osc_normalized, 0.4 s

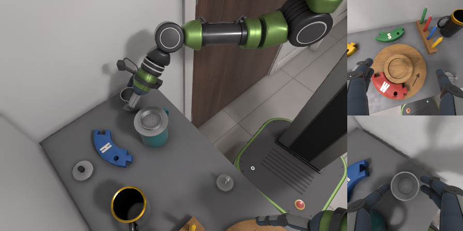R 490 -530 53, 29 -44 -85, -84 -55 0, 63, tips 0 -41 145, 12 40 147, -12 40 147. L 580 22 157, 52 -21 -83, -43 -90 -4, 126, tips 0 75 145, 12 -74 147, -12 -74 147. Camera 704 -110 690, -34 -37 -86, -69 73 -4

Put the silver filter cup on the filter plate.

[-0.001, -0.001, -0.004, 0.000, 0.000, 0.000, 0.27, 0.000, 0.076, 0.002, 0.000, -0.071, 0.000, 0.000, -0.071, 0.000, 0.000, 0.000, 0.000, 0.000, 0.000, 0.000, -1.00, 0.000, 0.000, 0.000, 0.000, 0.000, 0.000, 0.000, 0.000, 0.000]
